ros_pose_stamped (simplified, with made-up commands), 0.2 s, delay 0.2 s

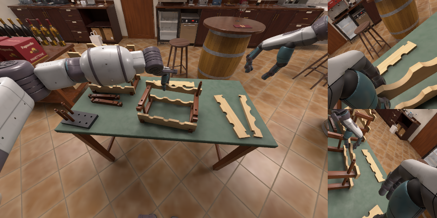R 667 -355 335, 0 0 -100, 77 64 0, 46, tips 22 25 154, 30 91 155, 6 92 155. L 771 47 147, 1 -1 -100, -99 17 -2, 12, tips 22 -41 153, 30 -73 155, 6 -73 155. Base. Head 5 50. Camera 211 6 593, 64 5 -77, 8 -100 0
right_pose: {position: {x: 0.6668, y: -0.3554, z: 0.3351}, orientation: {x: 0.423, y: 0.906, z: -0.001, w: 0.001}}
right_gripper: {position: 0.0461}
right_thumb: {thumb_x: 0.0217, thumb_y: 0.0247, thumb_z: 0.1535}
right_index: {index_x: 0.0298, index_y: 0.0909, index_z: 0.1549}
right_middle: {middle_x: 0.0062, middle_y: 0.0916, middle_z: 0.1546}
left_pose: {position: {x: 0.7710, y: 0.0470, z: 0.1473}, orientation: {x: -0.644, y: 0.765, z: -0.010, w: 0.001}}
left_gripper: {position: 0.0118}
left_thumb: {thumb_x: 0.0220, thumb_y: -0.0407, thumb_z: 0.1533}
left_index: {index_x: 0.0305, index_y: -0.0730, index_z: 0.1552}
left_middle: {middle_x: 0.0061, middle_y: -0.0728, middle_z: 0.1545}
base: {forward: 0.0000, left: 0.0000, turn_left: 0.000}
head: {pan: 0.084, tilt: 0.874}

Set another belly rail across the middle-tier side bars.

right_pose: {position: {x: 0.6666, y: -0.3553, z: 0.3355}, orientation: {x: 0.423, y: 0.906, z: -0.001, w: 0.001}}
right_thumb: {thumb_x: 0.0217, thumb_y: 0.0248, thumb_z: 0.1535}
right_index: {index_x: 0.0299, index_y: 0.0902, index_z: 0.1549}
right_middle: {middle_x: 0.0062, middle_y: 0.0916, middle_z: 0.1545}
left_pose: {position: {x: 0.7731, y: 0.0463, z: 0.1673}, orientation: {x: -0.644, y: 0.765, z: -0.011, w: 0.001}}
left_gripper: {position: 0.0229}
left_thumb: {thumb_x: 0.0220, thumb_y: -0.0336, thumb_z: 0.1531}
left_index: {index_x: 0.0303, index_y: -0.0816, index_z: 0.1552}
left_middle: {middle_x: 0.0061, middle_y: -0.0795, middle_z: 0.1546}
base: {forward: -0.0001, left: -0.0001, turn_left: 0.000}
head: {pan: 0.082, tilt: 0.873}
